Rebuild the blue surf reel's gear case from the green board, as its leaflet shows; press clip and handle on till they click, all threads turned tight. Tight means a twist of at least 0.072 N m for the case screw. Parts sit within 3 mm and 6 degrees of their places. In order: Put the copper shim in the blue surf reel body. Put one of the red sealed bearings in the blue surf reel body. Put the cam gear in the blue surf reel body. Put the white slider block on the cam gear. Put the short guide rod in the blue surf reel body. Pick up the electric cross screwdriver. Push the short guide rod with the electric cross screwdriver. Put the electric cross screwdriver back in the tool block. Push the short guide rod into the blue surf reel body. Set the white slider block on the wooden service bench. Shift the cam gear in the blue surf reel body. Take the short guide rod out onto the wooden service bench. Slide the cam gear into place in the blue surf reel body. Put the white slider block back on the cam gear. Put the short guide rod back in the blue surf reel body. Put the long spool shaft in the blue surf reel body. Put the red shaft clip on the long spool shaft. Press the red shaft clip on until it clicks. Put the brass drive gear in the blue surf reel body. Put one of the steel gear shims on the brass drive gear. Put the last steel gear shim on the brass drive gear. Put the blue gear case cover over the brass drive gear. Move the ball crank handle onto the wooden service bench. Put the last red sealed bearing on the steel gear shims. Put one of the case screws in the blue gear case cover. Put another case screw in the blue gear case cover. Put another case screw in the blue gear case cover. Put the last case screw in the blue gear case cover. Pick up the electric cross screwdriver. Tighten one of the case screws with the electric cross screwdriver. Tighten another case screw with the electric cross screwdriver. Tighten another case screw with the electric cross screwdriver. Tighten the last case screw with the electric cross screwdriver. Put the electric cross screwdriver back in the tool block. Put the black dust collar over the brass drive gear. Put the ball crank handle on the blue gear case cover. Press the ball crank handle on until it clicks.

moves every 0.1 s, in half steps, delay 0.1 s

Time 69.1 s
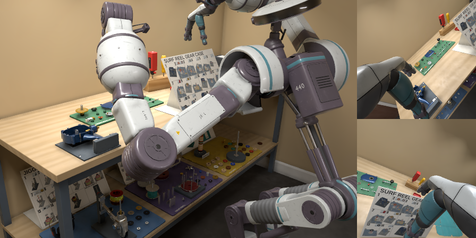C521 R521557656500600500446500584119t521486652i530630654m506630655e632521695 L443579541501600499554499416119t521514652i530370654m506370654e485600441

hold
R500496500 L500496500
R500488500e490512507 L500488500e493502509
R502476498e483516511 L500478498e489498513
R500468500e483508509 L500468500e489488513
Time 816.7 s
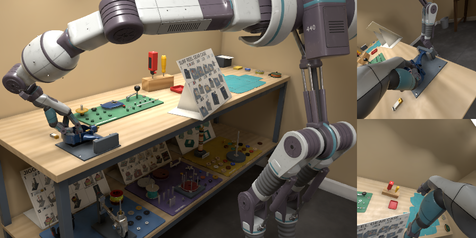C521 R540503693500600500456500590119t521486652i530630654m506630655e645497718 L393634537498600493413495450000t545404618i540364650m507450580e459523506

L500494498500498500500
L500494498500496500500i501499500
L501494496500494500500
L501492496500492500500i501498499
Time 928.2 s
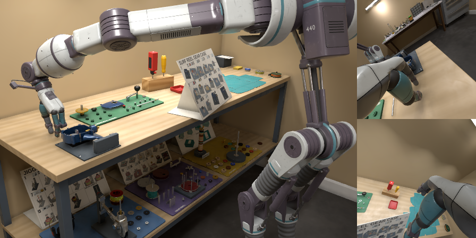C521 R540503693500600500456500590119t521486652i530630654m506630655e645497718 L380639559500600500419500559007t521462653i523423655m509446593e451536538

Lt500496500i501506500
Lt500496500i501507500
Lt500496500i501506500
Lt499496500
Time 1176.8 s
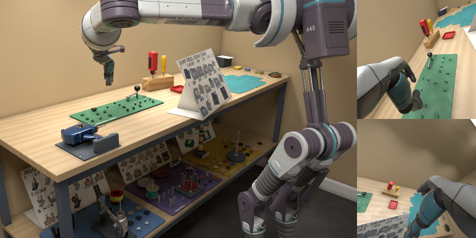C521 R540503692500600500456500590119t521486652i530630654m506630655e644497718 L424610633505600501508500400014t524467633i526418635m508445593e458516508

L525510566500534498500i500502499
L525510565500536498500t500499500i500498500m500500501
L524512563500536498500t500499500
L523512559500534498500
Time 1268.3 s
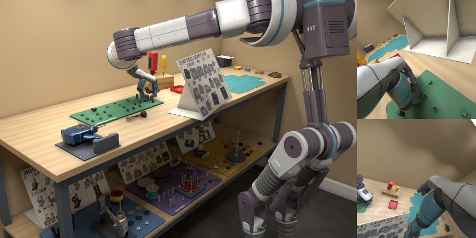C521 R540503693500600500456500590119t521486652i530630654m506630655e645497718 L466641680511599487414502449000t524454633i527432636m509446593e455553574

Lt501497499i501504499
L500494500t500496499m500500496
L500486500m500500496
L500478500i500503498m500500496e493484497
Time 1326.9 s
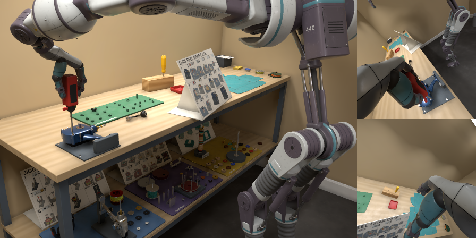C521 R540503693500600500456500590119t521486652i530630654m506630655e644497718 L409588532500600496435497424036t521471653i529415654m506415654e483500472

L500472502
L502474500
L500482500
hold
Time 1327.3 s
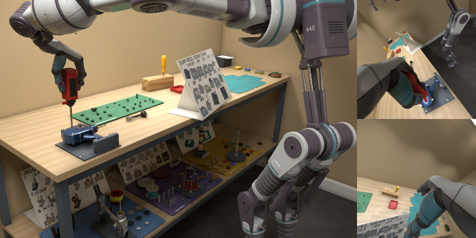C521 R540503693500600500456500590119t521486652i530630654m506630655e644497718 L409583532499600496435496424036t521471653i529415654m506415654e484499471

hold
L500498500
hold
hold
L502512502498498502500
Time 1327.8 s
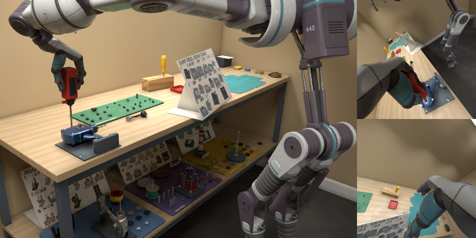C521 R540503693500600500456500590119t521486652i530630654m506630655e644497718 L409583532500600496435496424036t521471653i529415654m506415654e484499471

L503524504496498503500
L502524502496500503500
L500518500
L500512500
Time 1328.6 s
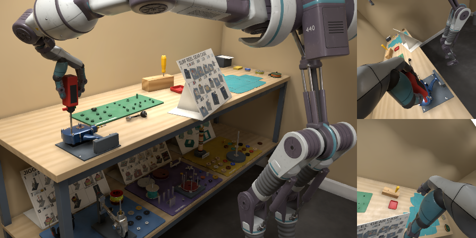C521 R540503693500600500456500590119t521486652i530630654m506630655e644497718 L409590533498600494436494423036t521471653i529415654m506415654e483500472

hold
L500500500
L500502500
hold
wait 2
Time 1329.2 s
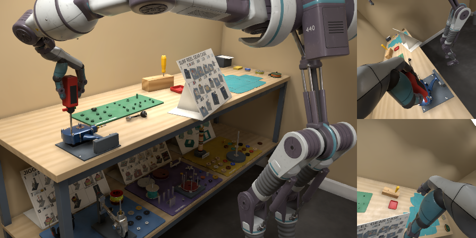C521 R540503693500600500456500590119t521486652i530630654m506630655e644497718 L409590533498600494436494423036t521471653i529415654m506415654e483500472

L502498500
L502500500
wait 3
L500490500
L500482500
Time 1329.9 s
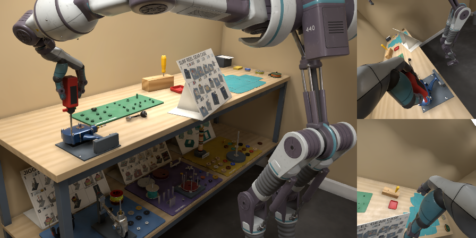C521 R540503693500600500456500590119t521486652i530630654m506630655e644497718 L409591533498600494436494423036t521471653i529415654m506415654e483500472

L500474500
L502472500
L502472500
L500474502
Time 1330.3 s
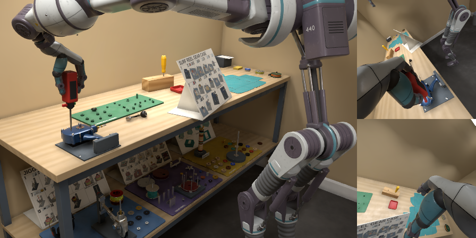C521 R540503693500600500456500590119t521486652i530630654m506630655e644497718 L409586532498600494436494423036t521471653i529415654m506415654e484499471

L500482502
hold
L500498500
hold
hold
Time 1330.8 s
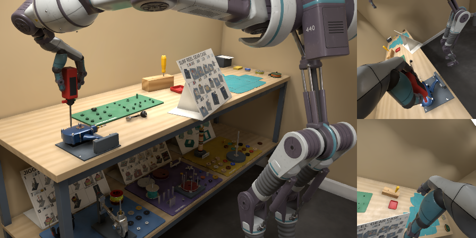C521 R540503693500600500456500590119t521486652i530630654m506630655e644497718 L409583533498600494436494423036t521471653i529415654m506415654e485499471

hold
L491490518
L483482538
L474482556
L472486565
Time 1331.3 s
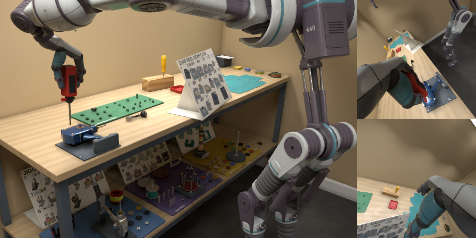C521 R540503692500600500456500590119t521486652i530630654m506630655e644497718 L407581536498600494436494423036t521471653i529415654m506415654e483499473

L468490569
L470492565
L478496547
L489500529
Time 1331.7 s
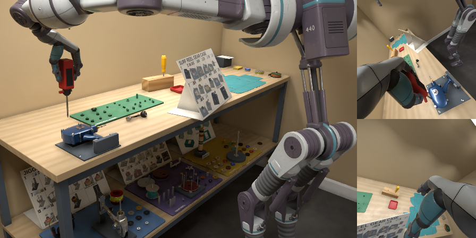C521 R540503693500600500456500590119t521486652i530630654m506630655e644497718 L400579550498600494436494423036t521471653i529415654m506415654e474504482

L496500511
L499498504
hold
hold
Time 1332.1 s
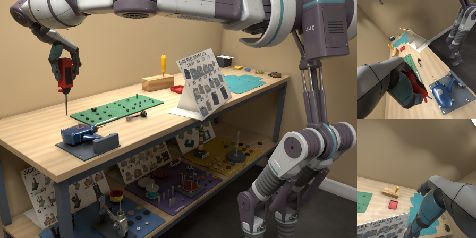C521 R540503693500600500456500590119t521486652i530630654m506630655e644497718 L398580554498600493436494423036t521471653i529415654m506415654e472505484

hold
L502496500
L504494497
L505494493502500500500
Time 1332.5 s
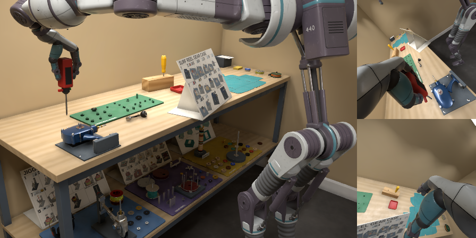C521 R540503693500600500456500590119t521486652i530630654m506630655e644497718 L399579554498600494436494423036t521471653i529415654m506415654e472505484

L504496489
L506496487
L509496484
L510498480502500500500
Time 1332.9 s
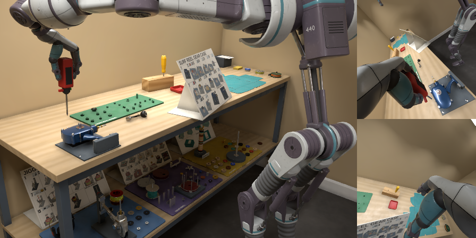C521 R540503693500600500456500590119t521486652i530630654m506630655e644497718 L400579552498600494436494423036t521471653i529415654m506415654e473504483

L512500475
L512500475
L512500475502500498500
L511500473
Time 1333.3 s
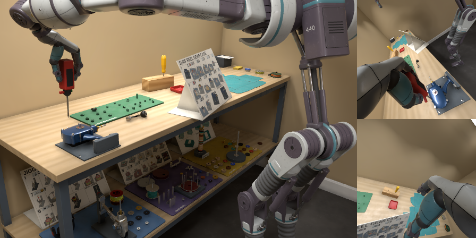C521 R540503693500600500456500590119t521486652i530630654m506630655e644497718 L402579547498600496436495423036t521471653i529415654m506415654e476503479

L513502473502500500500
L513502473
L513502473
L514504475502500500500
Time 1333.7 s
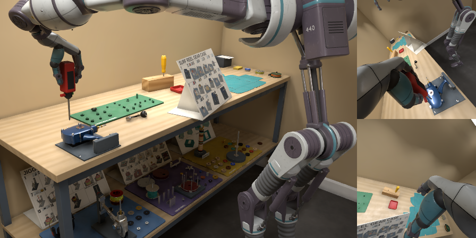C521 R540503693500600500456500590119t521486652i530630654m506630655e644497718 L405580541499600497436497423036t521471653i529415654m506415654e480501476

L514502475
L512502475
L510504480502500498500
L509504482
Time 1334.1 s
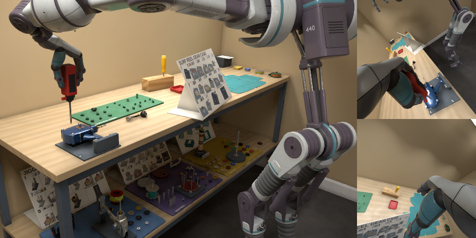C521 R540503693500600500456500590119t521486652i530630654m506630655e644497718 L407581536499600498436498423036t521471653i529415654m506415654e483500473

L507502484
L506502489
L504502491
L503502495
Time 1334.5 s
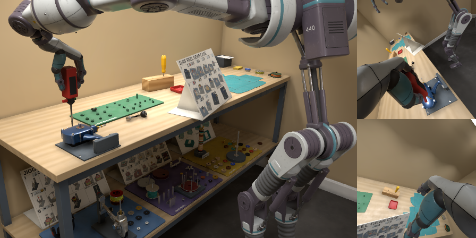C521 R540503693500600500456500590119t521486652i530630654m506630655e644497718 L409583533500600499436499423036t521471653i529415654m506415654e485499471

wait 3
L500498500
hold
hold
L498512502498500500500
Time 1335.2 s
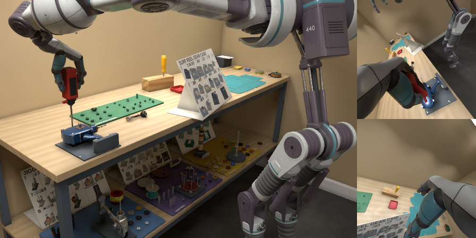C521 R540503693500600500456500590119t521486652i530630654m506630655e644497718 L409583532500600499436499423036t521471653i529415654m506415654e485499471

L498526502496500501500
L498526502
L500518500498500500500
L500512500
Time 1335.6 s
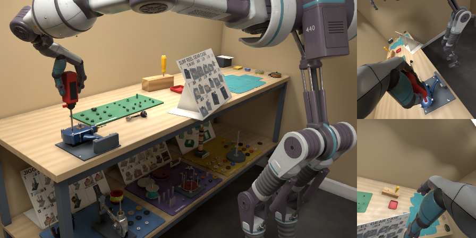C521 R540503693500600500456500590119t521486652i530630654m506630655e644497718 L409587533500600497436497423036t521471653i529415654m506415654e483500472

L502506500
L500502500
L500502500
hold
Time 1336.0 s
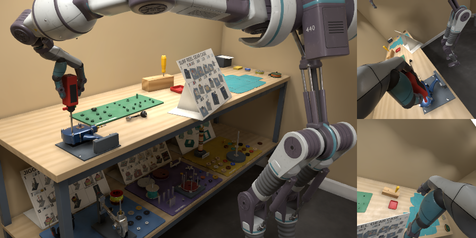C521 R540503693500600500456500590119t521486652i530630654m506630655e644497718 L409589533500600496436497423036t521471653i529415654m506415654e483500472

hold
Lt503466490
L500506500
L500508500500502500500
L500510498
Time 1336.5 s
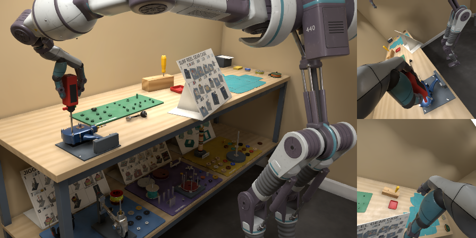C521 R540503693500600500456500590119t521486652i530630654m506630655e644497718 L409589533499600496436497423036t521471653i529415654m506415654e483500473

hold
hold
L498510500
L498512498
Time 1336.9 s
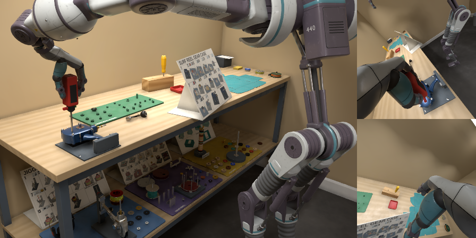C521 R540503693500600500456500590119t521486652i530630654m506630655e644497718 L409590533499600496435497424036t521471653i529415654m506415654e483500473

hold
hold
L498512500500502500500
hold
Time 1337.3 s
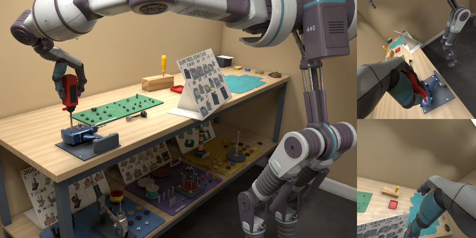C521 R540503693499600500456500590119t521486652i530630654m506630655e644497718 L409590533499600496435497424036t521471653i529416654m506415654e483501473

hold
hold
hold
L498512498
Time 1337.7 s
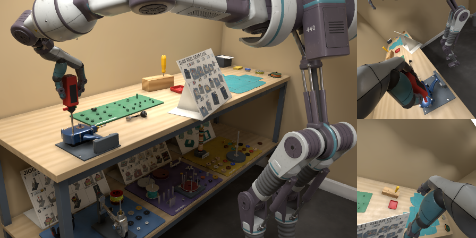C521 R540503693499600500456500590119t521486652i530630654m506630655e644497718 L409590533499600497435497424036t521471653i529416654m506415654e483501473

hold
L500512500500502500500
hold
hold
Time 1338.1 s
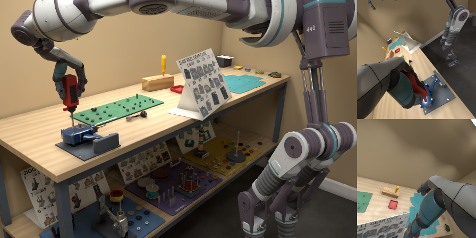C521 R540503693499600500456500590119t521486652i530630654m506630655e644497718 L409590533499600497434497425036t521472653i529416654m506415654e483501473

hold
hold
L500512498
L498512498
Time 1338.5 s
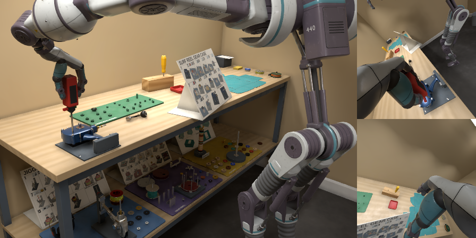C521 R540503693500600500456500590119t521486652i530630654m506630655e644497718 L409590533499600497434497425036t520472653i529416654m506415654e483501473

hold
L498512498498502500500
hold
hold
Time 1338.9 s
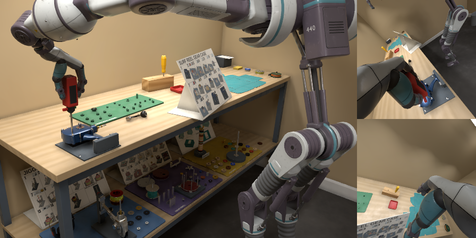C521 R540503693500600500456500590119t521486652i530630654m506630655e644497718 L409591533499600496434496425036t520472653i529416654m506415654e483501473

L498508500
L498510500
L498512498
L498510498500502500500
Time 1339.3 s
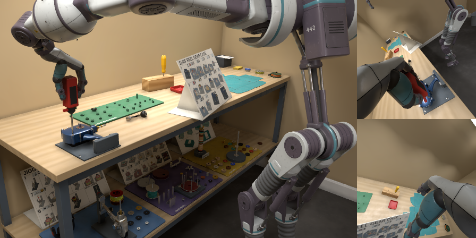C521 R540503693499600500456500590119t521486652i530630654m506630655e644497718 L409591533499600496434497425036t521472653i529416654m506415654e482501473

hold
L498512500
hold
hold
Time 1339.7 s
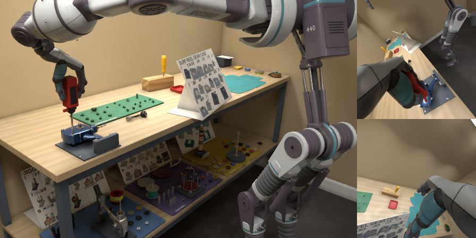C521 R540503693499600500456500590119t521486652i530630654m506630655e644497718 L409591533499600497434497425036t522472653i529416654m506416654e482501473

hold
Lt500465489m500506498
L498500500500500500500
Lt494465489
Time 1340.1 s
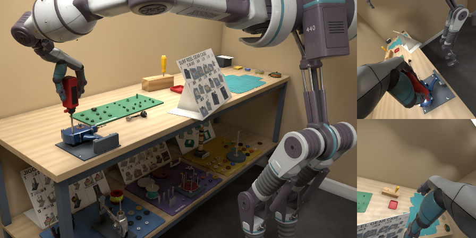C521 R540503693500600500456500590119t521486652i530630654m506630655e644497718 L408591533499600496434496425035t530472653i528415654m505419653e482501473

Lt490465489i502523493m501503499
hold
Lt488466488i502524493
L502500500500500500500
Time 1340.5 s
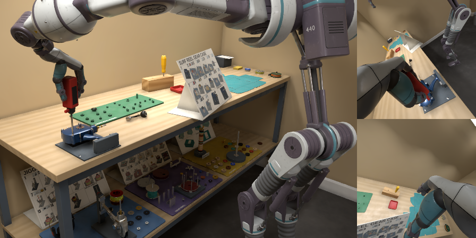C521 R540503693500600500456500590119t521486652i530630654m506630655e644497718 L408591533499600497436497424034t531472653i528414654m506420653e483501473

L500498500500488500500t487465488
L500494502500474500500
L500492502498468500500t488466489
L500492502500468500500
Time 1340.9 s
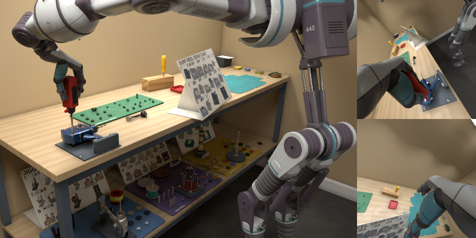C521 R540503693500600500456500590119t521486652i530630654m506630655e644497718 L408591533499600497449497414035t525471653i529414654m506417654e485500471

L500490502500468500500m500508498
L500486500500468502500
L500480500500474502500t499467489i500523493m500511496
L502470500500482502500
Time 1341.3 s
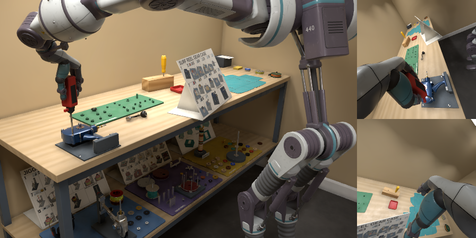C521 R540503693500600500456500590119t521486652i530630654m506630655e644497718 L408590533501600497472497404036t514470653i530416654m506413655e490497467

L504466499t506468490i500521494m500513496
L503460507
L508462533500500500500t508467490
L518470562500498500500
